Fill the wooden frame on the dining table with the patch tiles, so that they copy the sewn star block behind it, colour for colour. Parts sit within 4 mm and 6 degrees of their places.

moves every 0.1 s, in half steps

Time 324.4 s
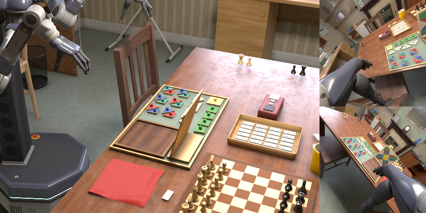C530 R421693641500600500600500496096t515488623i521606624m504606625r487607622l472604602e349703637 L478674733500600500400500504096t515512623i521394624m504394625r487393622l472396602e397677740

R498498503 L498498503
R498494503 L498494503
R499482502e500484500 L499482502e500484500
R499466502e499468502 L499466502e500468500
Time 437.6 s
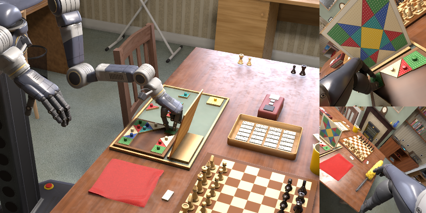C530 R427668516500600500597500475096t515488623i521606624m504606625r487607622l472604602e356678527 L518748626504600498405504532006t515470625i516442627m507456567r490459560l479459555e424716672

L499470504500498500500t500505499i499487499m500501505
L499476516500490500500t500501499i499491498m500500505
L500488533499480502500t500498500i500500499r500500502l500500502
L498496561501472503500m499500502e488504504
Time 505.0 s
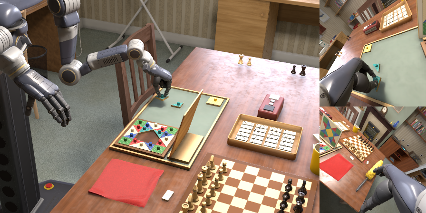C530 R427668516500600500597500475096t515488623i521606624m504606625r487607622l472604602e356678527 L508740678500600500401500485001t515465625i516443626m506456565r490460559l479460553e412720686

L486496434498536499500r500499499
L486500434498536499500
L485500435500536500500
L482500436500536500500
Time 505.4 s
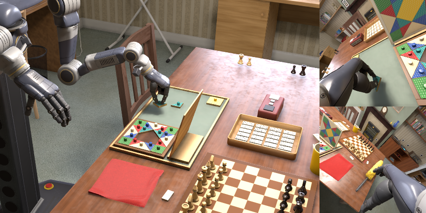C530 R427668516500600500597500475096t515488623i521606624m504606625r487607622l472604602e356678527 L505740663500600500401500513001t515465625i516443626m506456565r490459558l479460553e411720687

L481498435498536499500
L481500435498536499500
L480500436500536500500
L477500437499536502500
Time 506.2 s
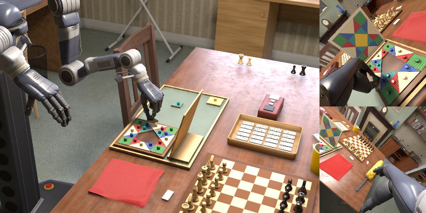C530 R427668516500600500597500475096t515488623i521606624m504606625r487607622l472604602e356678527 L497741636500600500420500560001t515465625i516443626m506456565r490459558l479460553e413719685

L470498440500536500500
L470500440498536499500
L467500440497536501500
L469498446499536502500
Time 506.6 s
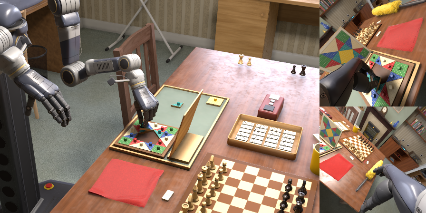C530 R427668516500600500597500475096t515488623i521606624m504606625r487607622l472604602e356678527 L489740620500600500443500582001t515465625i516443626m506456565r490459558l479460553e416719681

L471500453500534500500
L478504464500530500500
L484510477500524500500
L492518490498514499500
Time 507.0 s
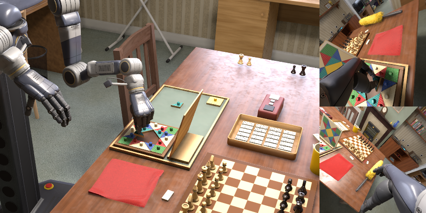C530 R427668516500600500597500475096t515488623i521606624m504606625r487607622l472604602e356678527 L485742613500600500461500592001t515465625i516443626m506456565r490459558l479460553e419718679

L497522501
L499516504
hold
L499500502
hold
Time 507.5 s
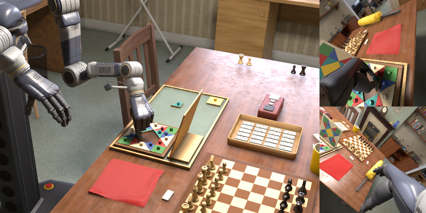C530 R427668516500600500597500475096t515488623i521606624m504606625r487607622l472604602e356678527 L485745613501600500461500592001t515465625i516443626m506456565r490459558l479460553e418718680

Lt503491498i501509497r500499500
L499500504500496500500
L501500506500490500500
L501504503
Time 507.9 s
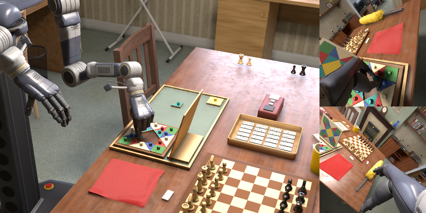C530 R427668516500600500597500475096t515488623i521606624m504606625r487607622l472604602e356678527 L486745613500600500457500591001t517465625i516443626m506456565r490458558l479460553e417719680

L499508502
L497510501t500491497
L494510501
L494508501
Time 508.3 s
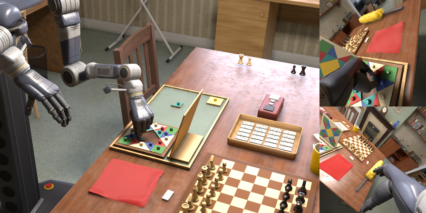C530 R427668516500600500597500475096t515488623i521606624m504606625r487607622l472604602e356678527 L485748613500600500457500590001t516465625i516443626m506456565r490458558l479460553e417719681

hold
hold
hold
L499500502500502500500
L499498502500508500500
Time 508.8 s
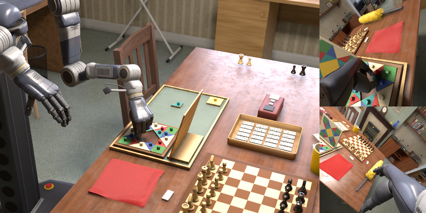C530 R427668516500600500597500475096t515488623i521606624m504606625r487607622l472604602e356678527 L485748613500600500458500591001t516465625i516443626m506456565r490458558l479460553e416719681

L499498502500510500500
hold
L499500502
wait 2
L499500502t501492498i501508498
Lt500497499i500503499
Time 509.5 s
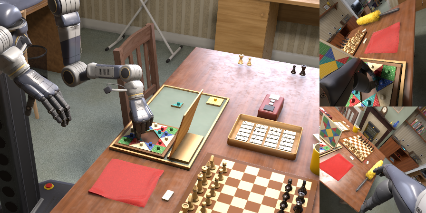C530 R427668516500600500597500475096t515488623i521606624m504606625r487607622l472604602e356678527 L485748613500600500462500593002t516466625i516442626m506456565r490458558l479460553e417719680

Lt500501500i500499500
Lt500502500i500498500
L499498502t500503500i500497500
L498494503t500504500i499496500
L498482503t500507499i499491499m500500502r500500502l500500502
L499470504t500504499i499493499l500501504
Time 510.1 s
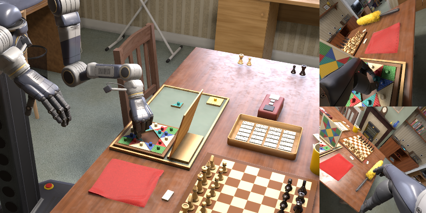C530 R427668516500600500597500475096t515488623i521606624m504606625r487607622l472604602e356678527 L485747613500600500462500592009t515471625i515438626m506456565r490458559l479460553e417719680

L507474514m500500507
L516488530500498500500i500499500r500500502l500500503
L531494551499496502500m500500505l500500502
L542498571499496502500r500500502
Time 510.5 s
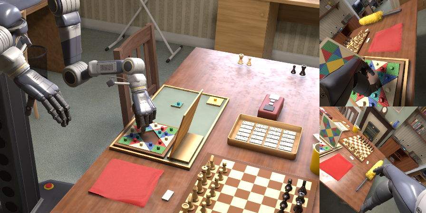C530 R427668516500600500597500475096t515488623i521606624m504606625r487607622l472604602e356678527 L487743617500600500461500592013t515473624i515433625m506456572r490458561l478460557e419718680

L551500583500496500500m500500502r499500502l500500502
L552500589500496500500
L554498593500494500500r500500502l501500501
L556498594500494500500
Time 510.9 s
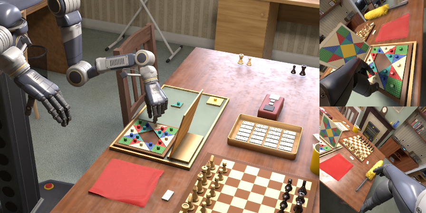C530 R427668516500600500597500475096t515488623i521606624m504606625r487607622l472604602e356678527 L500743638500600499457500590013t515473624i515433626m506457574r490458564l478460559e422718680

L554500593500496500500r500501501
L555498591500496500500r500501501l500501500e543488490
L555498591501494498500
L555500591501494498500r500501501
